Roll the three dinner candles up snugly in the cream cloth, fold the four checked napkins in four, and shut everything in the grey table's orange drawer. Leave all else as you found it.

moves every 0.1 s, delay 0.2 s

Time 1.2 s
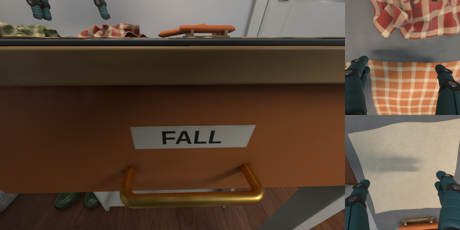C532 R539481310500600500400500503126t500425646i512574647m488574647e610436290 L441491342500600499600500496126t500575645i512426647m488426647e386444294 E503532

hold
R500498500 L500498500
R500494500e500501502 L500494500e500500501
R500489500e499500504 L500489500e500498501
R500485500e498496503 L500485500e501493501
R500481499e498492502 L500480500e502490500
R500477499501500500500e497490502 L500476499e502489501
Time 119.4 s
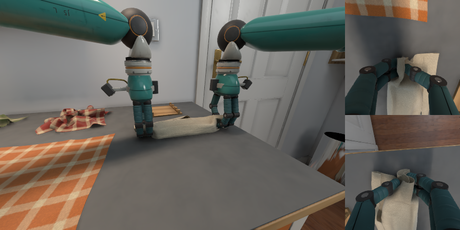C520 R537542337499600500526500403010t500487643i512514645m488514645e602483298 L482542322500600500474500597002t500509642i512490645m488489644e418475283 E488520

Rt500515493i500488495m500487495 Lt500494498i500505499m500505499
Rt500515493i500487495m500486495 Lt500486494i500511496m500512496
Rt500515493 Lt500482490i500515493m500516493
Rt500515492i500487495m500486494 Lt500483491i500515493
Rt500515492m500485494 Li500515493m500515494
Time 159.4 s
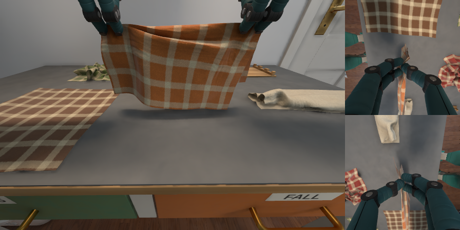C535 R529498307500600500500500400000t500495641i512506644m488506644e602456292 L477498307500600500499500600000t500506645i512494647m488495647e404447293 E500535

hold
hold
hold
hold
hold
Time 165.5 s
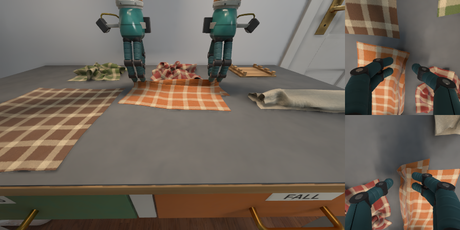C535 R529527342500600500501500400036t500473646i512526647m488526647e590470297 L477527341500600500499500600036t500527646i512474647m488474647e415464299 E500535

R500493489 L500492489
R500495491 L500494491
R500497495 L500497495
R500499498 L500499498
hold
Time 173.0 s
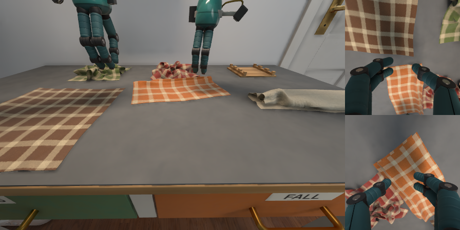C535 R520522345500600500467500406044t500469645i512530646m488530646e581468300 L462516330500600500500500600036t500527646i512474647m488474647e398457290 E500535

R493500495499516500500 L490497496
R492500495500516500500 L490499495
R491501496500517500500 L490497495
R490501496500518501500 L491497495
R490502495499518501500 L491498495
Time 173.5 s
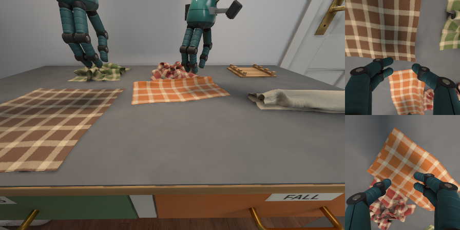C535 R516522342500600500439500421044t500469645i512530646m488530646e580469301 L457514328500600500499500600036t500527646i512474647m488474647e393455287 E500535

R489502495499518501500 L493498496
R489502496499518501500 L494498497
R490502496500518501500e495500502 L495499498
R490503496500517501500 L497499499
R490502496500515501500
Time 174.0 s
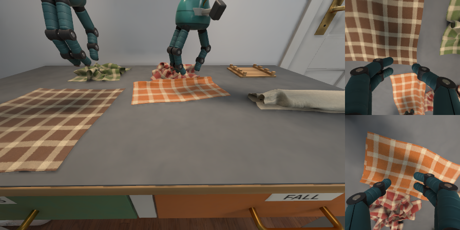C535 R510522339498600499414498448044t500469645i512530646m488530646e576471301 L452513325500600500499500600036t500527646i512474647m488474647e389454284 E500535

R491501497499513501500
R493502497499512500500
R494502498500510500500
R495501498500507500500
R497501499500504501500
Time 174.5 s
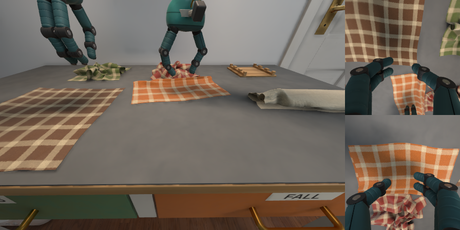C535 R505523337497600499403497474044t500469645i512530646m488530646e573471302 L451512325500600500499500600036t500527646i512474647m488474647e389454283 E500535

hold
R501500500500500500500
hold
hold
R500503499
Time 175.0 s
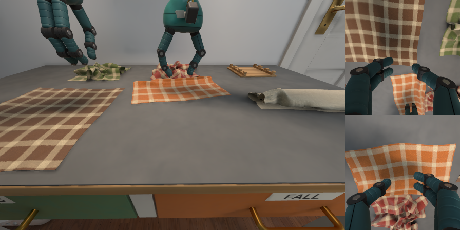C535 R504524337496600500402496481044t500469645i512530646m488530646e573472302 L451512325500600500499500600036t500527646i512474647m488474647e389454283 E500535

R500507499
R500511499
R500512498
R501512498
R501511498
R500511499
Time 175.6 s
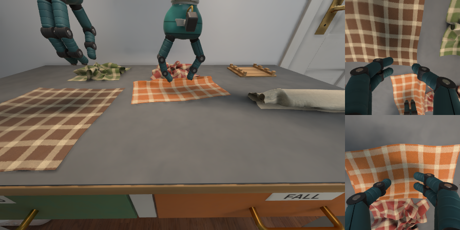C535 R504527336496600499402496481044t500469645i512530646m488530646e573474301 L451512325500600500499500600036t500527646i512474647m488474647e389454283 E500535

R500510499
R500508500
R500506500
R500504500
R500503500
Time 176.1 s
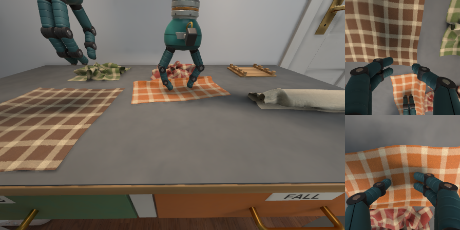C535 R504533335496600499402496481044t500469645i512530646m488530646e574477301 L451512325500600500499500600036t500527646i512474647m488474647e389454283 E500535

R500503500
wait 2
Rt500501500i500499500m500499500
Rt500506499i500496499m500496499
Rt500502500i500499500m500498500
Rt500506499i500495499m500495499
Rt500500501i500500501m500500501
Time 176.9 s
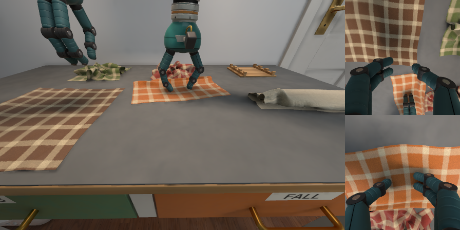C535 R504534335497600500402497481043t500469645i512529646m488529646e573478301 L451512325500600500499500600036t500527646i512474647m488474647e389454283 E500535

Rt500506499i500496499m500496499
Rt500501501i500500501m500500501
Rt500504500i500497500m500497500
Rt500501501i500499501m500499501
Rt500504499i500497499m500497499
Rt500502500i500498500m500498500
Rt500504499i500497499m500497499
Rt500510497i500493498m500493498
Rt500501500i500500501m500499500
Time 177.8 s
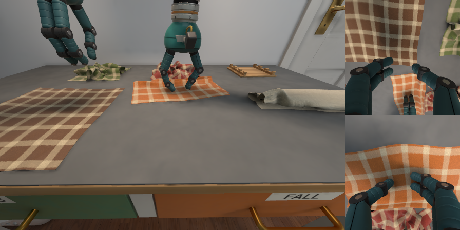C535 R504534335497600500402497481032t500474645i512523646m488523646e573478301 L451512325500600500499500600036t500527646i512474647m488474647e389454283 E500535

Rt500504500i500496500m500496500
Rt500497502i500503501m500504501
Rt500499501i500500501m500500501
Rt500505499i500496499m500496499
Rt500509498i500491498m500491498
hold
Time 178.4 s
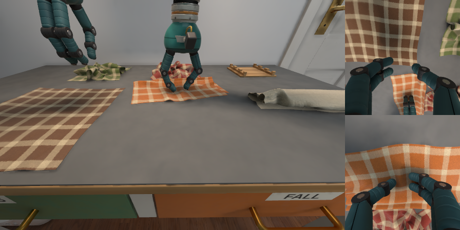C535 R504534335497600500402497481025t500479644i512520646m488520646e573478301 L451512325500600500499500600036t500527646i512474647m488474647e389454283 E500535

Rt500504499i500496499m500496499
Rt500500501m500499501
Rt500498501i500500501m500501501
Rt500497502i500501501
Rm500501501
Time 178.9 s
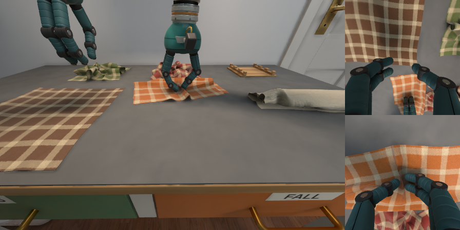C535 R504534335496600500402496481009t500487642i512513645m488512644e573478301 L451512325500600500499500600036t500527646i512474647m488474647e389454283 E500535

Rt500497502i500502501m500502501
Rt500495502i500504501m500504501
Rt500493502i500507501m500506501
Rt500492502i500507501m500507501
Rt500492501
Rt500492501m500503500
Rt500493502
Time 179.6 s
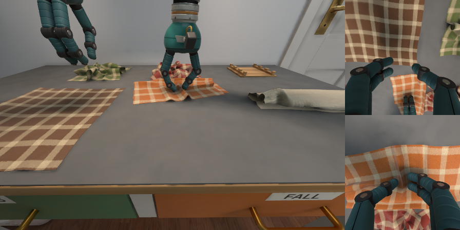C535 R504534335496600500402496481017t500483644i512518646m488518646e573478301 L451512325500600500499500600036t500527646i512474647m488474647e389454283 E500535

Rt500493502
Rt500492502i500503500m500502500
Rt500491502m500502500
hold
hold
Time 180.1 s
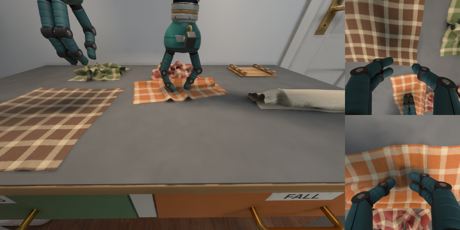C535 R504534335496600500402496481028t500477645i512522647m488522647e573478301 L451512325500600500499500600036t500527646i512474647m488474647e389454283 E500535

Rt500491501i500502500m500503500
Ri500502500
Rt500490501i500504500m500504500
Rt500491501
Rt500490501i500504500m500504500
hold
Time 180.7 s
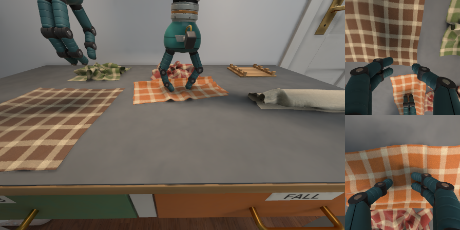C535 R504534335496600500402496481037t500471645i512525647m488526647e573478301 L451512325500600500499500600036t500527646i512474647m488474647e389454283 E500535

Rt500491501i500503500m500503500
hold
hold
Rt500495501i500501500
Rt500496501
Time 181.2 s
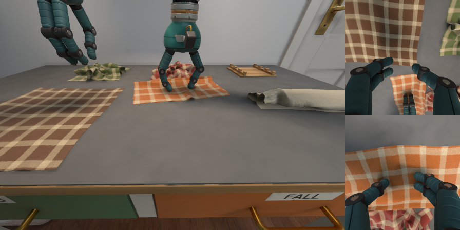C535 R504534335497600500402497481049t500465645i512531647m488531647e573478301 L451512325500600500499500600036t500527646i512474647m488474647e389454283 E500535

Rt500497500
Rt500498500
R501503501
R501503502500501500500t500499501
R500503504t500501500i500498499m500498499
R500502506500501501500t500505499i500495499m500495499
R499502507499502501500t500507499i500493499m500493499
R498502507m500495499
R497502506500501501500t500499501i500504501m500504501
R498502506m500506501
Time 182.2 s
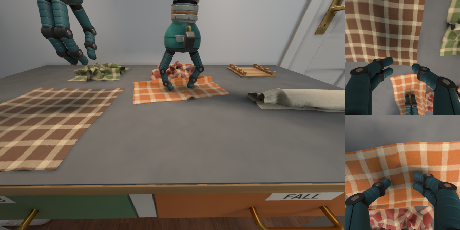C535 R504534337497600499401497483041t500469644i512527646m488527646e572478301 L451512325500600500499500600036t500527646i512474647m488474647e389454283 E500535

R499502506500501500500t500496502
R500502505500501500500
R500502503t500496501
R500502502t500496501
hold
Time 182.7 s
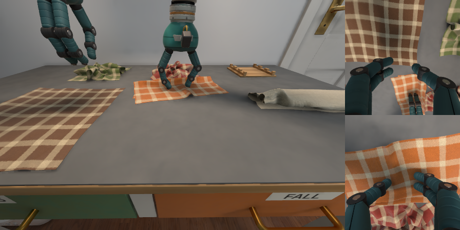C535 R503534340497600499401497485044t500469645i512530647m488530647e570477301 L451512325500600500499500600036t500527646i512474647m488474647e389454283 E500535

hold
R501498501 L503502501t500496500i500504500m500503500
R502494501 L507503502t500489500i500511500m500511500
R502491500t500499500 L510504502t500494498i500505499m500505499
R503490500t500505499i500495500m500496500 L511503502t500497500i500503500m500502500
R506490500t500507499m500495500 L512504502t500498500i500502500m500501500
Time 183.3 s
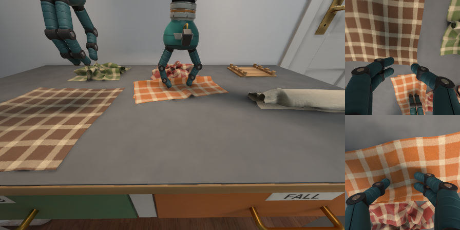C535 R504532340497600499401497485047t500466646i512530647m488530647e570476302 L453513325500600500500500600029t500523646i512478647m488477647e390454284 E500535

R511491501500499501500i500494500m500495500 L513505502t500489497i500509498m500509498
R517492502500497501500t500505500i500495500m500495500e516493498 L514505502t500498500i500503500m500503500
R521493503500496501500t500505500m500496500 L515506503t500497499i500503499m500502499
R524493503500496501500t500503499i500497499m500498499 L516507503500499500500t500491497i500508498m500507498
R526495503499496501500t500508498i500493498m500494499 L517510503500498500500t500499500i500501500m500501500
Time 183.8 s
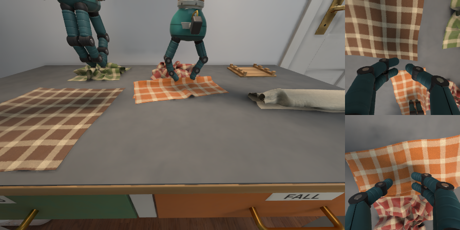C535 R509528341496600499402496483035t500473645i512524647m488525647e575474301 L459515326500600500499500600011t500514644i512486646m488485645e395456288 E500535

R525496504500497501500t500502500i500498500m500498500 L519511504500497500500t500495498i500505498m500505499
R523498503500498500500t500506499i500496499m500496499 L520513504500496500500t500506503i500495502m500497502
R521499503t500498501i500503501m500502501 L521514504500495500500
R520501502 L520514503499495500500
R519503502 L519514503499495500500
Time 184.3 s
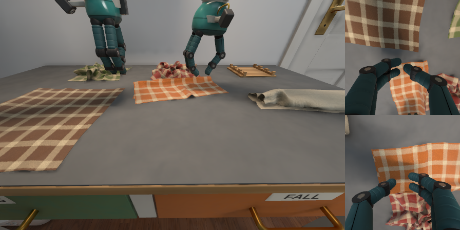C535 R522525343494600499403494477023t500479645i512519646m488520646e586472298 L469521328500600500495500600005t500511643i512490645m488488645e403460293 E500535

R518504502 L518513503500495499500t500501500
R515504501 L515510503500496499500
R512503501 L511508502500497500500
R506502500
L502501500
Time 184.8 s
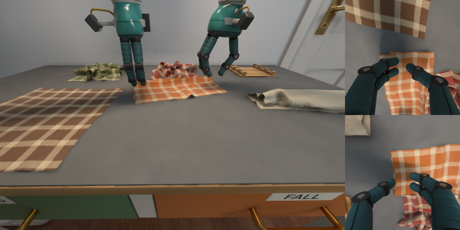C535 R531526344494600499403494477027t500477645i512522647m488522647e592473296 L479528330500600498486502599013t500516645i512485647m488485646e412465297 E500535

hold
L500500500
R500501500
R500503500 L500502500
R501507500 L500504500
R501510501 L500506500
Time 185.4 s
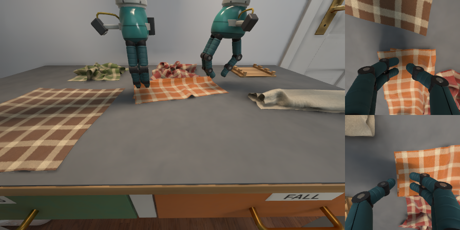C535 R533527344494600499403494477027t500477645i512522647m488522647e593473295 L480529330500600499485501599013t500516645i512485647m488485646e413465298 E500535

R501511501 L500507500
R501510500 L500507500
R501509500 L500506500
R500507500 L501506500
R500506500 L501505500
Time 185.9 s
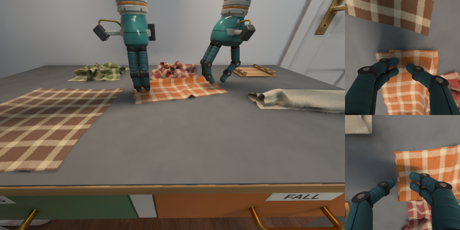C535 R533532344494600499403494477027t500477645i512522647m488522647e593475295 L480532330500600499485501599013t500516645i512485647m488485646e413467298 E500535

R500505500 L500505500
R499504500 L500504500
hold
Rt500499501
hold
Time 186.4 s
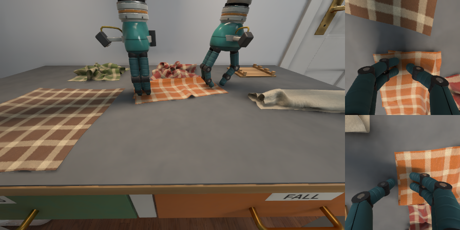C535 R533534344495600499403495477027t500478645i512522647m488522647e593477295 L481534330500600499485501599013t500516645i512485647m488485646e414468298 E500535

hold
L499502503500501500500
L498502505
L497502507500502500500
Rt500499501 L497502508500503500500
L496502509500503500500i500501500
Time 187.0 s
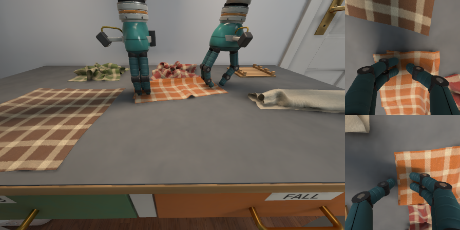C535 R533534344495600499403495477027t500477645i512522647m488522647e593477295 L480534331500600498486502599014t500516645i512484647m488485647e414468298 E500535

Rt500498501 L496502509500503500500
L496502509500503500500i500502500
L497501509
L497501508501502500500
L498501506
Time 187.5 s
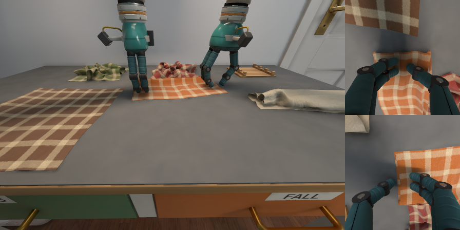C535 R533534344495600499403495477028t500477646i512522647m488522647e593477295 L479534335500600498492502600014t500516645i512484647m488485647e415468299 E500535

L498501504500501500500
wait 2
Li500501500
Rt500500501i500499500m500499500
Rt500503499i500497499m500497499
R498504500t500507498i500495499m500494499
R497504499t500511497i500492498m500492498
